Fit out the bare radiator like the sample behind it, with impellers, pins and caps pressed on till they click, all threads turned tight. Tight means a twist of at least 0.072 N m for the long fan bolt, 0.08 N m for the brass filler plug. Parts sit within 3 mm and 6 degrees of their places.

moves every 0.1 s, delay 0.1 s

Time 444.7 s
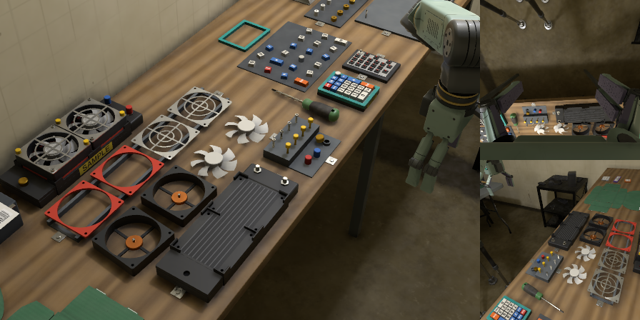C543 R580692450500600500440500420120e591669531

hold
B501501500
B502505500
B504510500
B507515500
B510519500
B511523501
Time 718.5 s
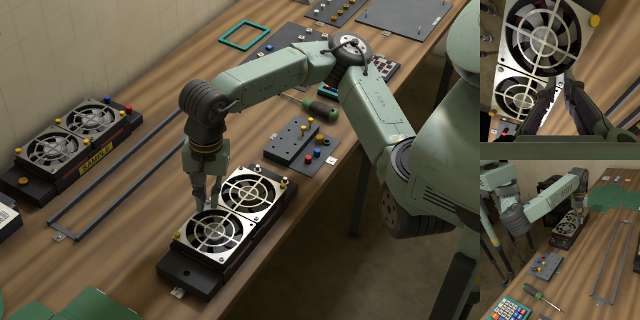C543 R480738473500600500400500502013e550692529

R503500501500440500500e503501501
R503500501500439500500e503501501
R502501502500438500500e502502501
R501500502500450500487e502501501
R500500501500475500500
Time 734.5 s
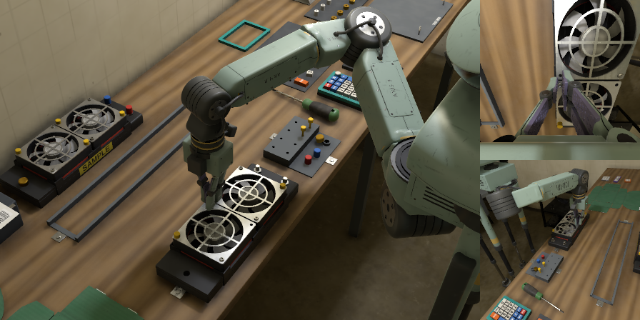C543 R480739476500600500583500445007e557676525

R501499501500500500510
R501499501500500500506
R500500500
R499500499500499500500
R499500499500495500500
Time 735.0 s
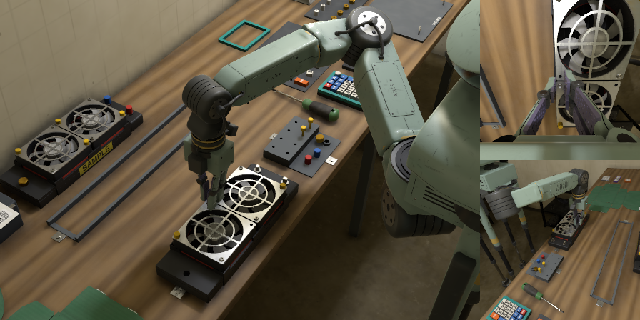C543 R481739476500600500583500445013e557676525

R499500500500475500500
R498500501500453500500
R497500501500442500500
R496500500500439500500e490525506
R497500499501437500500
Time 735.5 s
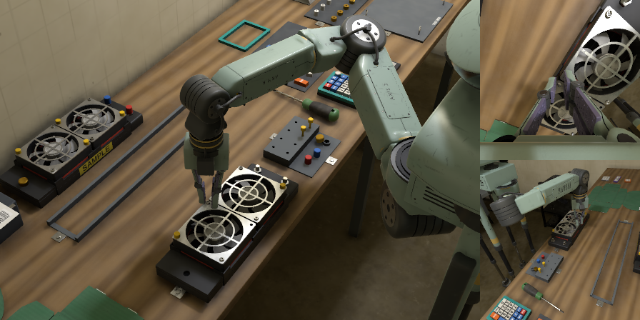C543 R479739477500600500598500520013e554684528

R497500498501438500500
R498500498500439500500
R498500498500439500500e494508500
R499501497500438500500e497503500
R499500497500438500500
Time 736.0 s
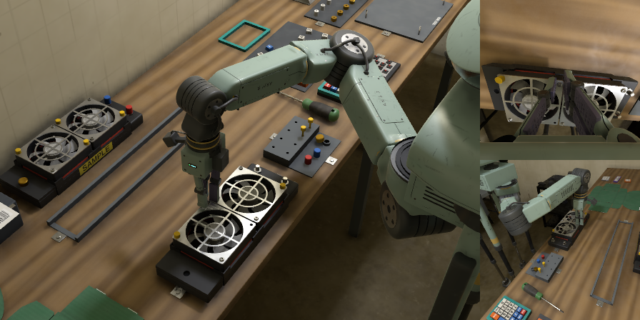C543 R478739475500600500525500597013e550691528

R500500497500437500500e498499499
R501500497500438500500
R502499497500438500500e500499500
R502500497500439500500e501498500
R502500498500438500500
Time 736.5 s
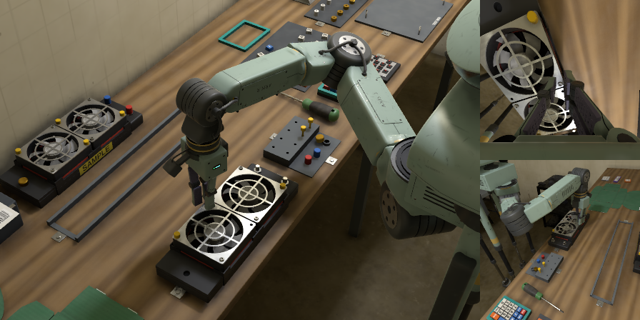C543 R479739474500600500423500564013e549691528

R503500499500438500500e502499500
R503500500500438500500e503500501
R504500500500438500500e504495500
R503500500500438500500e504498501
R503500502500439500500e503501501
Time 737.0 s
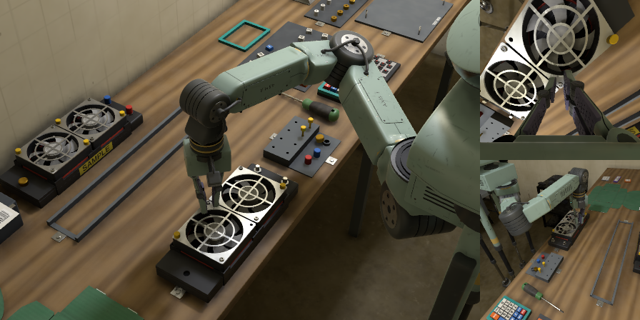C543 R480739474500600500408500460013e551691529

R502500502500438500500e504499501
R502501502500442500487
R501501502500463500500
R500501501500485500500
hold
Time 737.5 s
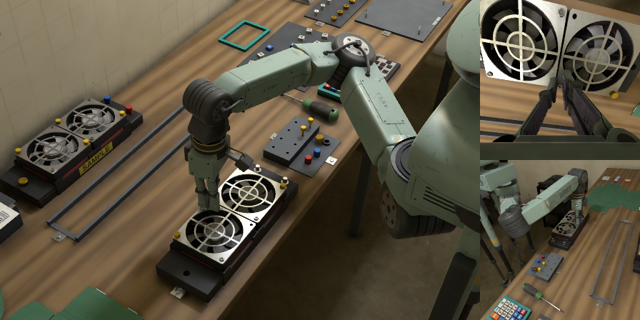C543 R481739474500600499464499407008e551694529

hold
hold
hold
hold
R500500501500505500500
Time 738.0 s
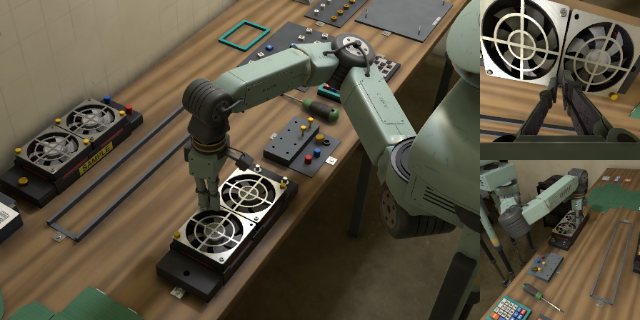C543 R481739474500600500464500407007e551694529

R499500500500526500500
R498500499501548500500
R498500499501559500500
R497500499500562500500
R497500500500564500500
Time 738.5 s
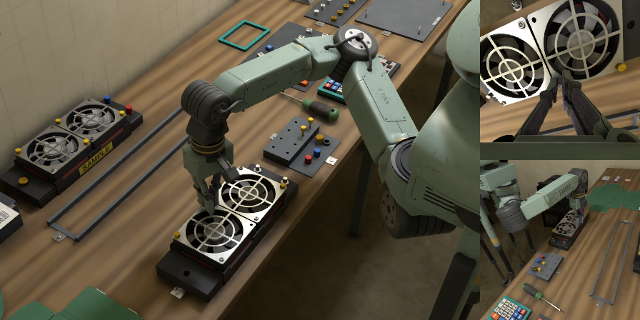C543 R480739473500600500409500460007e552686528

R497500501500562500500
R497500502500563500500e501488496
R497500502500564500500e500492497
R498500503500563500500e499501500
R499500504500562500500e501498499
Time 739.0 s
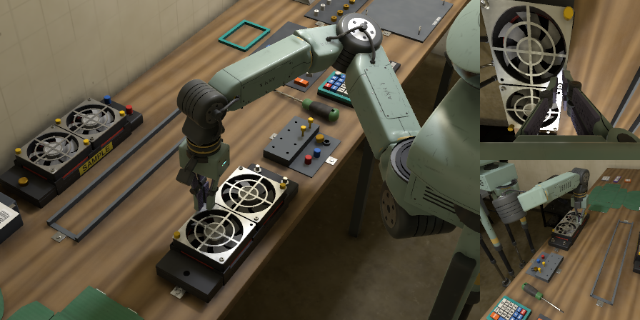C543 R478739474500600500423500564007e552680526

R499500504500563500500e500503501
R500500504500563499500e501498500
R501500504500564499500e500503501
R502500504500563499500e503497500
R503500504500562499500e503500501
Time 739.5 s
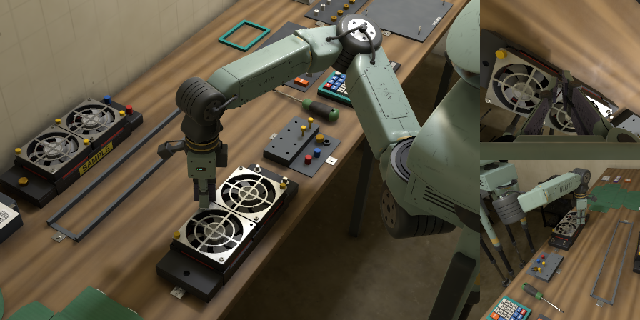C543 R478739475500600500524501597007e553680526

R503500503500564499500e504497500
R504500503500563499500e503502501
R504500502500563499500e503498500
R504500501500563499500e501502501
R504500500500562500500e503498500
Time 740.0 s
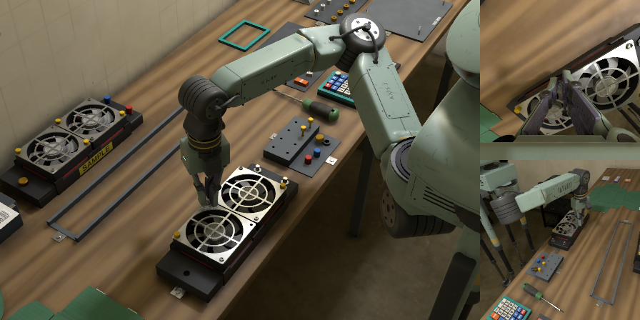C543 R479739477500600500598500519007e555680527

R504500499500562500500e506488497
R504500499500558500500e506480493
R502500499500537500500
R501500500500514500500
hold
